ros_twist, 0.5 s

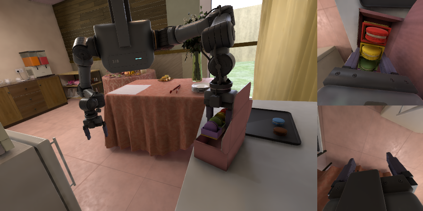R 196 -254 728, 0 0 -100, 0 -100 0, 94. L 557 320 909, 0 0 -100, 77 64 0, 56. Base. Camera 994 71 1184, -93 8 -37, 13 99 -11

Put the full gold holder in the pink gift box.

right_twist: {linear: {x: 0.000, y: 0.000, z: 0.000}, angular: {x: 0.00, y: 0.00, z: 0.00}}
right_gripper: {position: 0.094}
left_twist: {linear: {x: 0.014, y: 0.013, z: -0.092}, angular: {x: 0.00, y: 0.00, z: 0.02}}
left_gripper: {position: 0.052}
cmd_vel: {linear: {x: 0.000, y: 0.000}, angular: {z: 0.000}}
